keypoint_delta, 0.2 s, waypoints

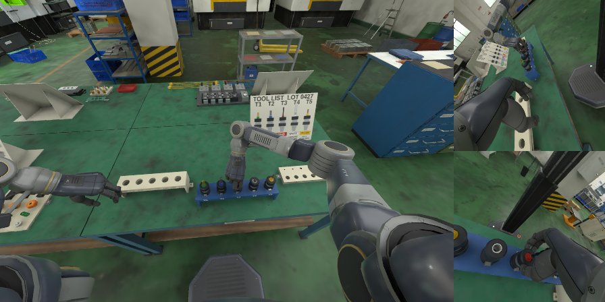R 52 600 325, 0 100 0, -18 0 -98, 33, tips 15 23 124, 24 71 125, 5 71 125, -10 40 61, -21 40 55. L -398 488 195, 0 100 0, -94 0 -34, 40, tips 15 -19 124, 24 -74 125, 7 -74 125, -10 -40 66, -21 -39 60. Base. Camera 744, 0 77 64, 100 0 0

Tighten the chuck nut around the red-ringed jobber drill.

R502500500510501479485501521t505543482i497478493m500477491r500500497l500500498 L500500500496500499504500502t500500500i500500500m500500500r500500500l500500500 B500500500
